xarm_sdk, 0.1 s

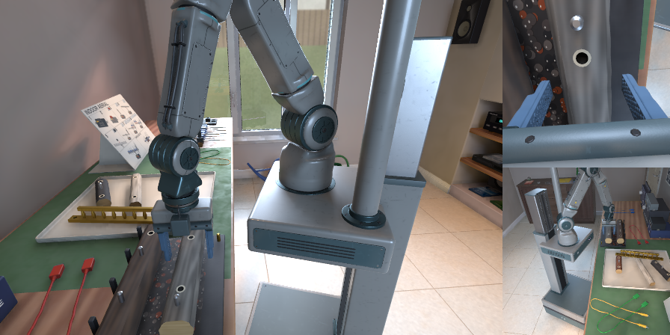R 277 289 71, 0 0 -100, -95 -33 0, 78. Base. Camera 30 674 461, 24 -88 -41, -97 -26 -2
arm.set_servo_cartesian([277.0, 289.1, 70.9, -179.8, 0.2, -71.0])
arm.set_gripper_position(599)
base.move(0.0, 0.0, 0.0)

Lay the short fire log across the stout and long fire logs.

arm.set_servo_cartesian([284.7, 277.1, 110.8, -179.9, 0.2, -71.0])
base.move(0.1, 0.0, 0.0)
